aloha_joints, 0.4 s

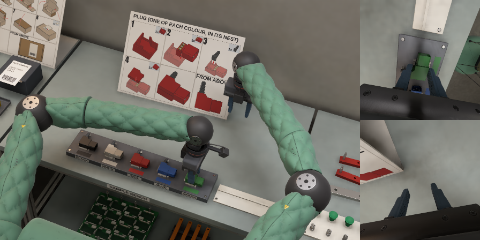R joints 108 25 -105 66 107 -90 40, 975 -149 102, 0 0 -100, -2 -100 0, 48. L joints 97 21 -87 103 98 -94 -10, 695 -92 52, 0 0 -100, -100 5 0, 35. Torso joints 462. Base. Camera -426 -402 1532, 65 21 -73, 36 -93 5
[1.700, 0.360, -1.521, 1.798, 1.703, -1.632, -0.178, 0.32, 1.887, 0.434, -1.837, 1.158, 1.875, -1.563, 0.701, 0.44, 0.462, 0.000, 0.000, 0.000]

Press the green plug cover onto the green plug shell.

[1.697, 0.359, -1.540, 1.797, 1.694, -1.615, -0.179, 0.21, 1.885, 0.431, -1.838, 1.153, 1.875, -1.562, 0.699, 0.44, 0.462, 0.000, 0.000, 0.000]
